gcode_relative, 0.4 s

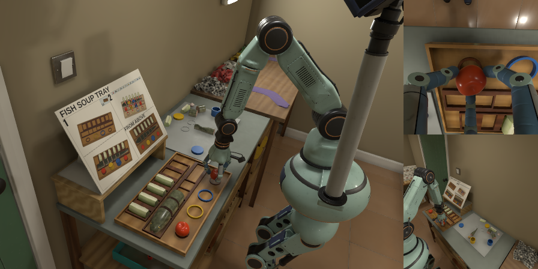R 328 129 53, 0 0 -100, 49 87 0, 43, tips 0 -30 146, 26 15 146, -25 14 146. Base. Camera 90 1057 885, 27 -78 -56, -91 -40 11

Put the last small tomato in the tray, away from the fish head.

G91 G1 X-1.3 Y-0.6 Z-5.5 A0.0 B0.0 C0.0 S28.8
